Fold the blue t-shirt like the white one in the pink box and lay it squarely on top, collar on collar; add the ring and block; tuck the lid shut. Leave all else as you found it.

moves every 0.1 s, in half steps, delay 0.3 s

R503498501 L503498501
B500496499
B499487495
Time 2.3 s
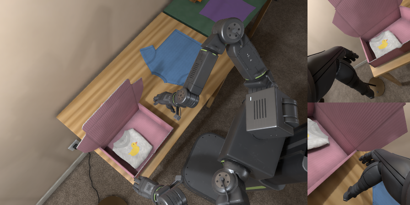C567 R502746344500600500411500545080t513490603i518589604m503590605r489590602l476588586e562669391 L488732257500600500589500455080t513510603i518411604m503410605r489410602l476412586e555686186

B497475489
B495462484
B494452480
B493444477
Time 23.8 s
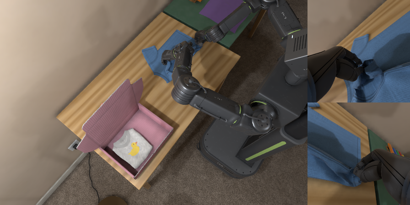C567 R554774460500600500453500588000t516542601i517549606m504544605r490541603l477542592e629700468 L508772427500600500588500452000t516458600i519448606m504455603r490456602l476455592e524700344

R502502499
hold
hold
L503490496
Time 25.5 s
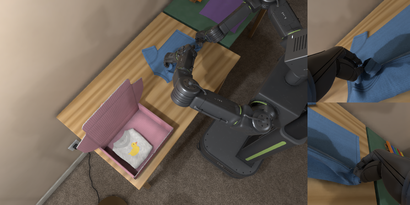C567 R555774459500600500455500589000t516542601i517549606m504544605r490541603l477542592e629699468 L512771422500600500587500450000t516458600i519448606m504455603r490456602l476455592e523698340

R504502498 L502512499
hold
hold
hold
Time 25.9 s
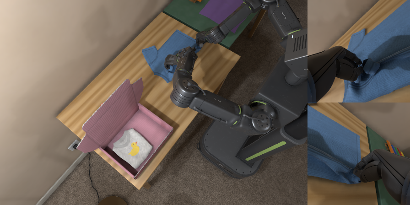C567 R556775459500600500455500589000t516542601i517549606m504544605r490541603l477542592e629700468 L513775422500600500587500450000t516458600i519448606m504455603r490456602l476455592e523700341

R502496499500498500500 L503490496500502500500
R502494499500494500500 L504480496e503484496
R503492496500490500500 L506470495500504500500
R504492496500488500500 L508464494500506500500
R506492495500486500500 L511462490500508500500
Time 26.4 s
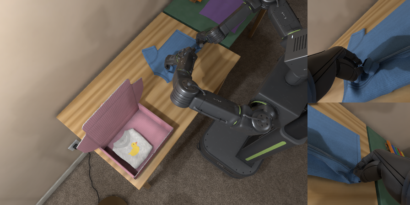C567 R556775459500600500453500588000t516542601i517549606m504544605r490541603l477542592e629699469 L513773421500600500586500449000t516458600i519448606m504455603r490456602l476455592e523699340

R506490495500486500500 L514460488500508500500
R506490495501484502500 L520460486500510500500
R506492495501482502500 L526460480500510500500
R508494494500482500500 L530464476500512500500
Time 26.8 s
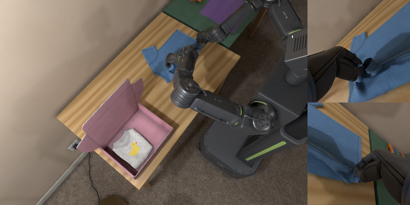C567 R557773458500600500445500584000t516542601i517549606m504544605r490541603l477542592e632699469 L515766420500600500584500445000t516458600i519448606m504455603r490456602l476455592e523695337

R508494494500482500500 L534468474500512500500
R508494494500484500500 L534476474500510500500e502480477
R508494494500484500500 L534486474499508498500e502482481
R510494493500486500500 L532492475499508498500
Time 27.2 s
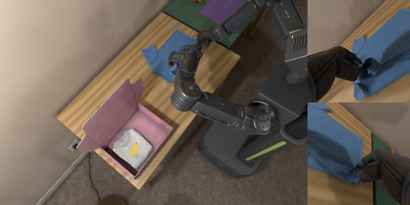C567 R557772457500600500437500578000t516542601i517549606m504544605r490541603l477542592e635698470 L520761416500600500580500440000t516458600i519448606m504455603r490456602l476455592e523691332

R507496492500486500500 L532494475
R507498492500488500500 L529496477500506500500
R506498495500490500500 L523496479
L515498486
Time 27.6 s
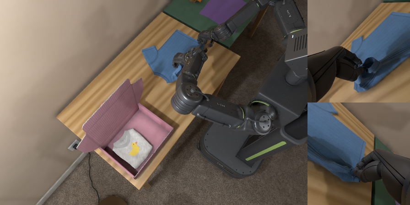C567 R559772456500600500429500571000t516542601i517549606m504544605r490541603l477542592e638698471 L527759412500600500577500436000t516458600i519448606m504455603r490456602l476455592e523688328

R504498498
L504500498
hold
hold
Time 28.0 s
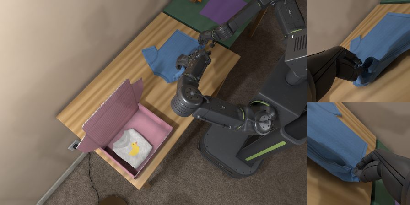C567 R559771456500600500427500568000t516542601i517549606m504544605r490541603l477542592e639698472 L529758409500600500576500435000t516458600i519448606m504455603r490456602l476455592e523688327

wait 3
R502500499500502500500 L498506501
R500502500500504500500 L495512503500498500500
R498504501500508500500 L492518506500496500500
R498506501500510500500 L488520508500494500500
R497506499500512500500 L487522509500494500500
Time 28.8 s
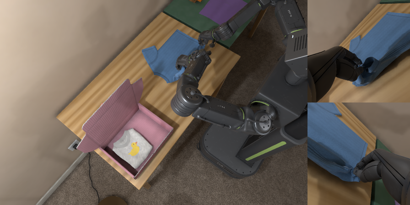C567 R560772456500600500428500570000t516542601i517549606m504544605r490541603l477542592e639698471 L528760410500600500576499435000t516458600i519448606m504455603r490456602l476455592e523688327

R498506501500512500500 L483522511500492500500
R496506502500514500500 L480522514501492502500
R496506502500514500500 L477520516501490502500
R495506503501516502500 L476520519501490502500e503514528
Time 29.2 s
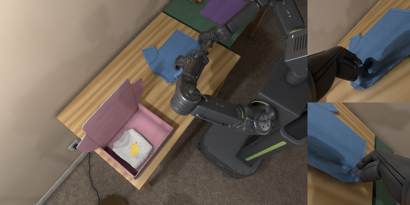C567 R559773456500600500433500574000t516542601i517549606m504544605r490541603l477542592e637699471 L526764412501600499579499438000t516458600i519448606m504455603r490456602l476455592e522691330

R495504503501516502500 L473520518500490500500e504512525
R496504504500516500500 L476522519500490500500
R496504504500514500500 L475522517500492500500
R493504504502514499500e479498493 L478520518501492502500
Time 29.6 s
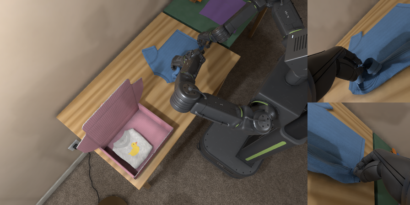C567 R558774457500600500440500580000t516542601i517549606m504544605r490541603l477542592e634700470 L521768415500600499582500443000t516458600i519448606m504455603r490456602l476455592e523693334

R493504504502514499500e479498493 L479520515501494502500
R495502503500514500500e484500495 L480520514501494502500
R496502504500512500500 L484518513500496500500
R496500504500510500500 L487516511500496500500
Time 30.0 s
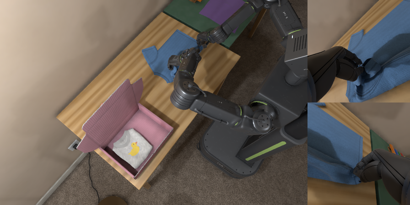C567 R556775458500600500449500586000t516542601i517549606m504544605r490541603l477542592e631700469 L516772419500600499585500448000t516458600i519448606m504455603r490456602l476455592e523697338

R496500502500508500500 L488512508502496499500
R498500501 L493508504
hold
hold
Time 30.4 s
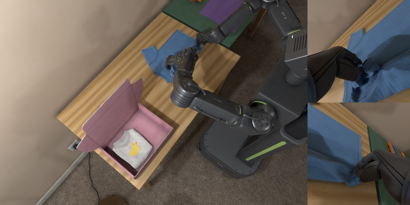C567 R556776459500600500454500589000t516542601i517549606m504544605r490541603l477542592e629700469 L514775421500600499586499450000t516458600i519448606m504455603r490456602l476455592e523699341

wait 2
R499498503t502529480 L496498502t502476484i497524489
R496498506t501521487i499481491m500493496r500501500l500502500 L493498504t501483491i497519493m499505498r500498500l500498500
R496498509t498501498i500493497m499501499r500507500l500506500 L489498505t498500500i498509497m499499500r500495500l500495500
R496498509t496490502i499498499m499503500l501505500 L489496505t498513504i500502499m499495501r500493500l500494500
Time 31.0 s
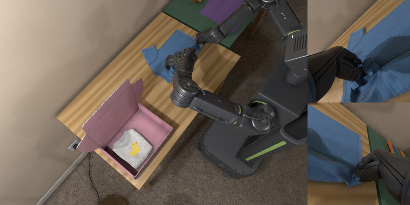C567 R555776459500600500454500589000t516542601i517549606m504544605r490541603l477542592e629700469 L513776421500600500587500450000t516458600i519448606m504455603r490456602l476455592e523700341

R496498509t495482503i498505500m499510501r500512500l500509500 L489496505t498519504i500498499m500490501r500492500l500493500
R496498511t496486503i499502499m500506501r500505500l500505500 L489496505t498517504i500500499m500494501r500496500
R496498511t498487502i500507500m500508501r500507500l500506500 L489498505t499513502i500494500m500493501r500493500l500493500
R495498512t500497500i500502500m500502500r500502500l500504500 L489498505t500504501i500497501m500497501r500496500l500495500
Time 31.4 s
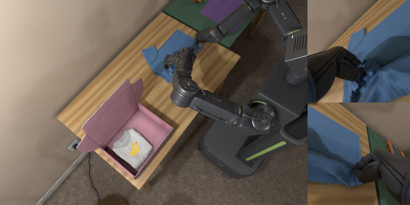C567 R554776461500600500454500589003t514533603i518549605m503549605r490549602l477549592e629700469 L511775423501600500587499450005t513468603i518449605m503450604r490449602l476449592e523700341

R494498510t500494500i500507500m500506500r500507500l500508500 L489496505t500505500i500493500m500494500r500493500l500492500
R494498510t500499500i500502500m500502500r500503500l500504500 L489496505t500501500i500498500m500498500r500498500l500497500
R496498509t500494500i500507500m500507500r500507500l500508500 L489498505t500506500i500494500m500494500r500494500l500494500
R496498509t500494500i500506500m500506500r500506500l500507500 L489498505i500495500r500495500l500495500
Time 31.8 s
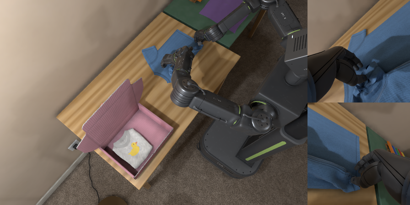C567 R553776463500600500455500589019t512523604i517554605m503555605r490554603l477555592e629701469 L509775424500600500587499450021t512478605i518444605m503444605r490444602l476442592e523701342

hold
hold
R502498499
hold
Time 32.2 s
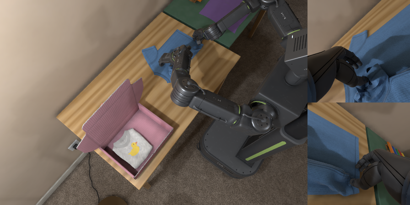C567 R552775465500600500454500589032t512517604i517562605m503562605r490562603l477564592e629701469 L507775425501600500587499450033t512483605i518438605m503438605r490437602l476435592e523702343

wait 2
R501498502 L496500502
R498500505 L493500504
R498500510 L490500507
R499502512 L487502509e505502515
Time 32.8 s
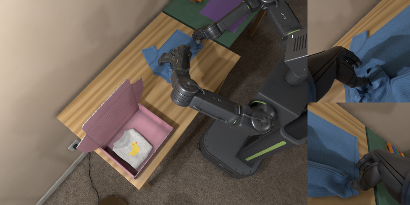C567 R552775465500600500454500589035t512515604i517563605m503563605r490563603l477565592e629701469 L507775425500600500587500450034t512484605i518437605m503437605r490436602l476435592e523702343

R498500514 L486502512e506504517
R498500514 L484502513
R497500517 L482500513
R497502517 L479500512
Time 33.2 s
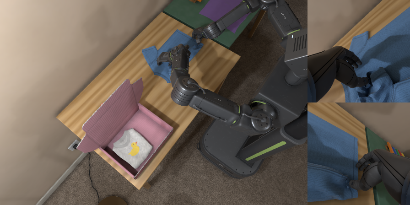C567 R552776467500600500454500589035t512515604i517563605m503563605r490563603l477565592e629701469 L504776427501600500587499450034t512484605i518437605m503437605r490436602l476435592e524702345

R496502518 L480500514
R497500517 L480502514
R497500517 L480502514
R497498517 L481500512
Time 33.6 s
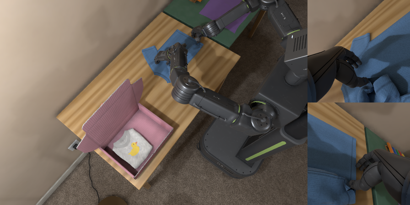C567 R551776471500600500454500589035t512515604i517563605m503563605r490563603l477565592e630702469 L501776430501600500587499450035t512484605i518437605m503437605r490436602l476435592e524704347

R496498515 L483500511
R497498513 L485500510
R496498511 L487500509
R498498510 L488498508
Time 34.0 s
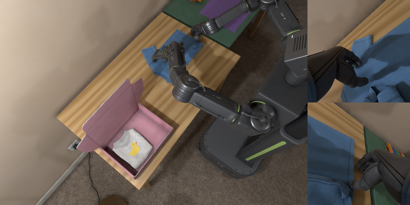C567 R550776474500600500454500589035t512515604i517563605m503563605r490563603l477565592e630703469 L497776432501600500587499450035t512484605i518437605m503437605r490436602l476435592e525706349

L493498504
hold
hold
hold
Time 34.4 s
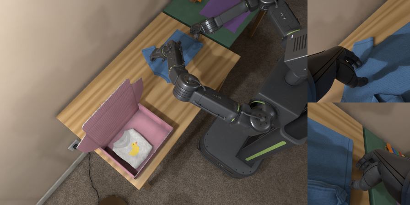C567 R550776476500600500454500589035t512515604i517563605m503563605r490563603l477565592e630703469 L495776434501600500587499450035t512484605i518437605m503437605r490436602l476435592e526708351

R501490497500496500500 L503486496
R500478496500492500500 L504472496500502500500
R499468494500488500500 L507460492
R497464490500484500500 L510454488500504500500e498470487
R496460488500482500500 L514454484500504500500
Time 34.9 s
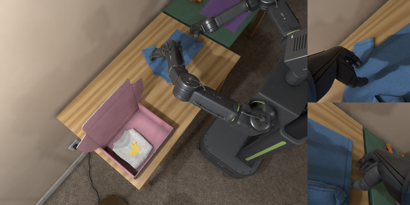C567 R549775476500600500453500588035t512515604i517563605m503563605r490563603l477565592e631702470 L495775434500600500587499450035t512484605i518437605m503437605r490436602l476435592e526707350

R496458487500480500500 L518456482500504500500
R494458483500480500500 L521462479500506500500
R492460479500478500500 L523468475500506500500
R494462474500478500500 L530472470500508500500
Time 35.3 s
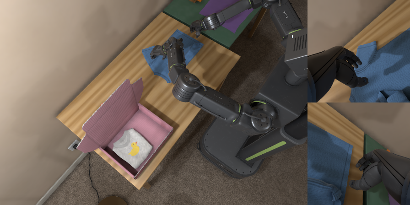C567 R549768474500600500444500583035t512515604i517563605m503563605r490563603l477565592e633699470 L497767432500600500585500448035t512484605i518437605m503437605r490436602l476435592e525701347

R494464470500478500500 L534476465500508500500
R494464465501480502500e499482494 L539478461500508500500
R495468462501480502500e498480492 L540482460499508498500e496476464
R495474462500482500500 L540486460499508498500
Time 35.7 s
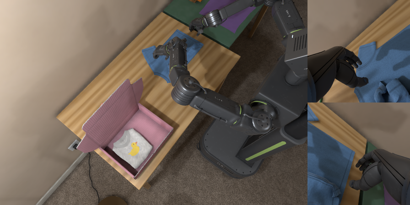C567 R547761470500600500433500574035t512515604i517563605m503563605r490563603l477565592e635696470 L502761427500600500583500444035t512484605i518437605m503437605r490436602l476435592e523696340

R495478462500484500500 L539490461
R496482464500486500500 L536496464498506501500
R498484470500488500500 L531496469
R499490480 L521498479
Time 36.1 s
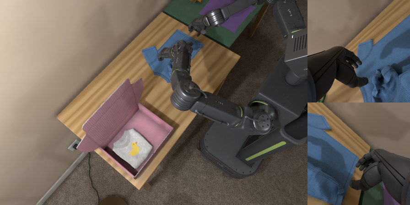C567 R546756464500600500425500566035t512515604i517563605m503563605r490563603l477565592e635693469 L509759420500600500580500440035t512484605i518437605m503437605r490436602l476435592e523692333

L511498490499502498500
hold
hold
hold
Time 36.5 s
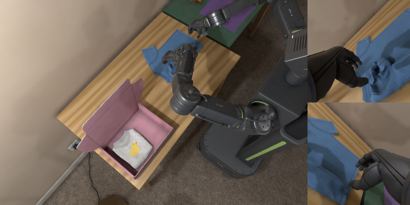C567 R545754460500600500421500562035t512515604i517563605m503563605r490563603l477565592e635692468 L513759416500600499579500439035t512484605i518437605m503437605r490436602l476435592e522691330

L504504500500498500500t500498500i500502500m500502500r500502500l500502500
L510508502501496502500t500496500m500503500r500503500l500501500
L513514503501496502500t501494499m500501500r500504500l500504500
L513516504501496502500t501485497i500506499m500503499r500504500l500505500
L513520504501494502500t500498500i500504500m500503500l501503500
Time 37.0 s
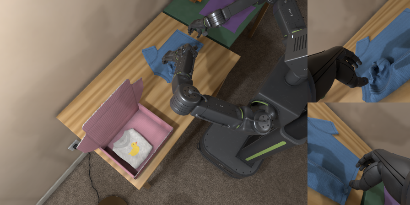C567 R545755460500600500421500562035t512515604i517563605m503563605r490563603l477565592e635692468 L513759416500600499579500439031t512483605i518438605m503439605r490438602l476436592e522692330

L512522505503492501500t500493498i500504499m500504499r500504500l501504500
L512524505503492501500t499503501i500500501m500501500r500502500l500502500e503506519
L512526505501492502500t500500501i500503501m500504500r500504500l500504500
L511526504501494502500
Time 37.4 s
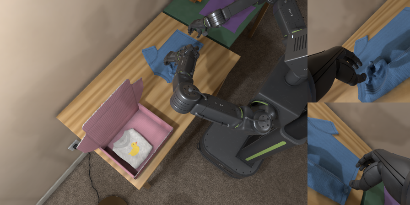C567 R545755460500600500421500562035t512515604i517563605m503563605r490563603l477565592e635692468 L515762417499600500581501441020t513475604i518443605m503442605r490442602l477440592e522693333

L507528501501494502500t501494499i500504499m500502500r500503500l500503500
L503528501501494502500t502480493i500510496m500505498
L503528501t500497499i500503499m500501500
L503528501500496500500t500493497i500505499m500503499
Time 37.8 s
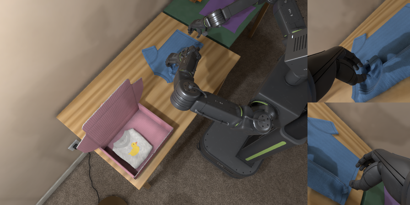C567 R545755460500600500421500562035t512515604i517563605m503563605r490563603l477565592e635692468 L517768418498600501584502446015t513474604i518446605m503446605r490446602l477444592e523695336

L503526501500496500500t499511503i500496502m500499501
L502526499500496500500t499509503
L502522499
L502520499500498500500
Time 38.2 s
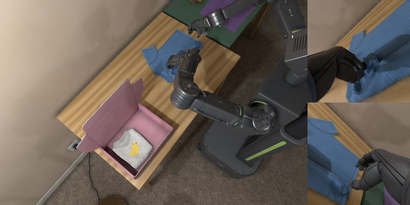C567 R545755460500600500421500562035t512515604i517563605m503563605r490563603l477565592e635692468 L517773419498600501585502448002t513464601i518452604m503448604r490447602l477445592e522698338

L502516499500498500500
L502510499
hold
hold
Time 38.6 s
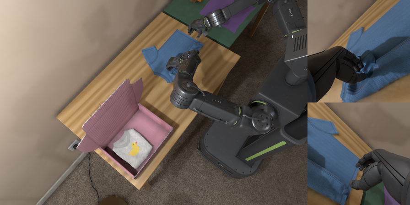C567 R545755460500600500421500562035t512515604i517563605m503563605r490563603l477565592e635692468 L517777419498600500586502450013t512474604i518448605m503447605r490447602l477445592e522701340

hold
L497502499t501504500i500496500m501498500r500497500l500498500
L496502500m501497501
L495502503t501508500i500492501m501493501r500494500l500495500
L495500503t501506500i500494501m500494501r500497500l500497500
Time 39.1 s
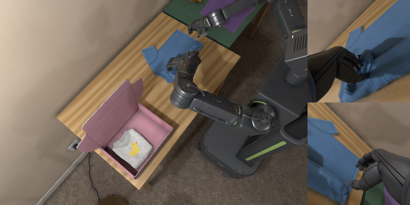C567 R546755460500600500421500562035t512515604i517563605m503563605r490563603l477565592e635692468 L517778419498600501586502450015t512475604i518447605m504447605r490446602l477444592e522701340

L495500503t501510500i500489500m500489500r500494500l500494499
L493502504t501507500i500493500m499493500r500498500l500498499
L493502504t500511500i500489500m499489500r500494500l500494500
L492500502e503498505
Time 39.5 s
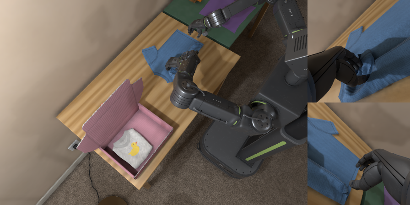C567 R546755460500600500421500562035t512515604i517563605m503563605r490563603l477565592e635692468 L516777420498600501587502450027t513481604i518441605m504441605r490441602l477440592e522701340

L494500501t500511499i500489499m500489500r500493500l500494500
L495500503i500492499m500490500l500495500
L495500503t500510499i500492499m500490500r500494500l501496500
L493500504t500510500i500495500m500490500r500493500l500493500
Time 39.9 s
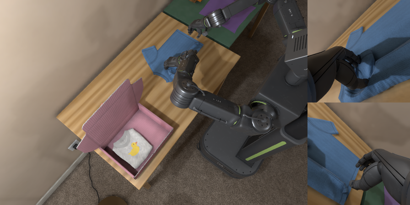C567 R545755460500600500421500562035t512515604i517563605m503563605r490563603l477565592e635692468 L515778421498600501587502450046t513490604i518430605m503431605r490435602l477433592e523701341

L493500504t500508500i500500501
L495498503t500508500i500500501m500493500r500494500l500495499
L495498503t499506500l500497499
L495498503t499507499i500496500r500494500l500495498
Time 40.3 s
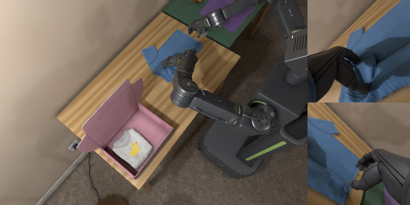C567 R545755460500600500421500562035t512515604i517563605m503563605r490563603l477565592e635692468 L513778422498600500587502450067t513501603i518424605m503419604r490427602l477425592e523701341

L495500503t500504500i500495500m500502501
L494500501t500504500i500493500m500501501r500494500l500495498
L494500501i500494500
L495498503t500501500i500496500
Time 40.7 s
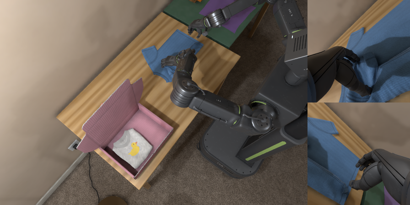C567 R545755460500600500421500562035t512515604i517563605m503563605r490563603l477565592e635692468 L512778422498600500587502450077t512508603i518420605m503417605r490420602l477420590e523701342

L496498502t500499501
Lt500491502i500503501m500501500r500504500l500503501
Lt500480503i500510502m500504500r500505500l500504502
Lt501469502i500516502m500507500
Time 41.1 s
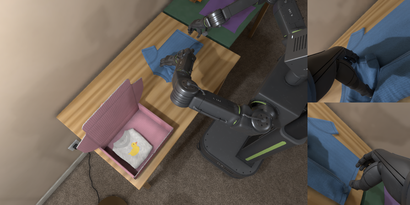C567 R545755460500600500421500562035t512515604i517563605m503563605r490563603l477565592e635692468 L511778423498600500587502450080t513509604i518415605m503417606r490417602l477417588e523702342

Lt502459496i499521500m500510499
Lt502472495i499514499r500501500
Lt501487495i500512497m500510499r500504500l500503501
Lt500492495i500516496m500520499r500510500l500509501
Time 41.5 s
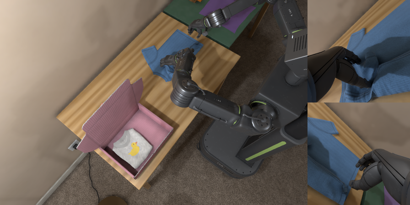C567 R546754460500600500421500562035t512515604i517563605m503563605r490563603l477565592e635692468 L511777423498600500586502450040t513480606i517431607m503424605r490422602l477421590e523702342

Lt500499499i500511498m500517500r500514500l500513501
Lt499504501i500504499m500510500r500516500l500516500
Lt499506502r500517500l500516500
Li501500500r500513500l500512500
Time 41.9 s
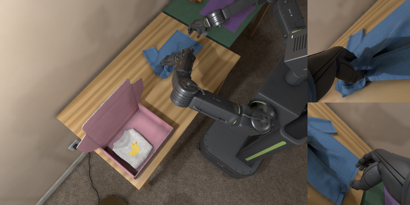C567 R545755460500600500421500562035t512515604i517563605m503563605r490563603l477565592e635692468 L511778423498600500587502450008t514466601i517447604m503443605r490431602l477431592e523702342

Lt500504501i501499501
Lt500503501l500503500
Lr500502500l500502500
hold
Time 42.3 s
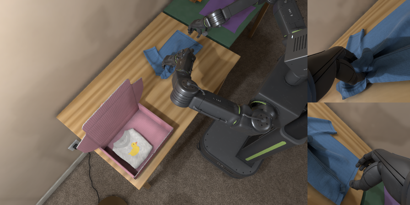C567 R545755460500600500421500562035t512515604i517563605m503563605r490563603l477565592e635692468 L511777423498600500587502450014t513473603i518446605m503445605r490449602l477447592e523702342

Lt500502500
Ll500501500
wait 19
Lt500501501i500499500r500499500l500499500
L503500496t500503501i500498500m500498500r500496500l500495500
Lt500507501i500494501m500494501r500491500l500491500
L504500496t500504500i500496500m500497500
Lt500510500i500492500m500493500r500491500l500490500
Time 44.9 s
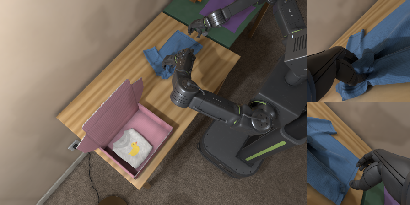C567 R545755460500600500421500562035t512515604i517563605m503563605r490563603l477565592e635692468 L511777423498600500586502450017t513475604i518446605m503445605r490450603l477449592e523702342

L505500497t500505500i500499500m500499500r500497500l500497500
Lt500510500i500494500m500495500r500494500l500493500
L505500497t500506500i500498500m500498500r500497500l500497500
Lt500512500i500492500m500493500r500492500l501494500
